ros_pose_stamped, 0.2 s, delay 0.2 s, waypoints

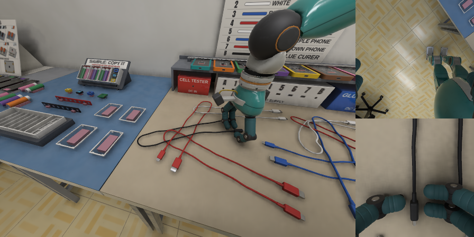R 303 -316 -1, 0 0 -100, 90 -43 0, 19, tips 0 -19 129, 12 18 130, -12 17 130. L 346 331 490, 0 0 -100, 0 -100 0, 126, tips 0 75 145, 12 -74 147, -12 -74 147. Base. Head -32 39. Camera 180 -45 254, 66 -41 -63, -53 -85 0
right_pose: {position: {x: 0.3028, y: -0.3161, z: -0.0010}, orientation: {x: 0.845, y: 0.535, z: -0.001, w: 0.001}}
right_gripper: {position: 0.0192}
right_thumb: {thumb_x: 0.0000, thumb_y: -0.0188, thumb_z: 0.1293}
right_index: {index_x: 0.0115, index_y: 0.0176, index_z: 0.1303}
right_middle: {middle_x: -0.0115, middle_y: 0.0174, middle_z: 0.1304}
left_pose: {position: {x: 0.3458, y: 0.3307, z: 0.4901}, orientation: {x: -1.000, y: 0.000, z: 0.000, w: 0.001}}
left_gripper: {position: 0.1261}
left_thumb: {thumb_x: 0.0000, thumb_y: 0.0751, thumb_z: 0.1454}
left_index: {index_x: 0.0115, index_y: -0.0741, index_z: 0.1465}
left_middle: {middle_x: -0.0115, middle_y: -0.0741, middle_z: 0.1465}
base: {forward: 0.0000, left: 0.0000, turn_left: 0.000}
head: {pan: -0.560, tilt: 0.682}

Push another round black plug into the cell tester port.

right_pose: {position: {x: 0.3024, y: -0.3163, z: -0.0027}, orientation: {x: 0.844, y: 0.536, z: -0.002, w: 0.000}}
right_gripper: {position: 0.0110}
right_thumb: {thumb_x: 0.0000, thumb_y: -0.0152, thumb_z: 0.1291}
right_index: {index_x: 0.0115, index_y: 0.0126, index_z: 0.1303}
right_middle: {middle_x: -0.0115, middle_y: 0.0124, middle_z: 0.1304}
left_pose: {position: {x: 0.3463, y: 0.3301, z: 0.4911}, orientation: {x: -1.000, y: 0.000, z: 0.000, w: 0.000}}
base: {forward: -0.0001, left: 0.0000, turn_left: 0.000}
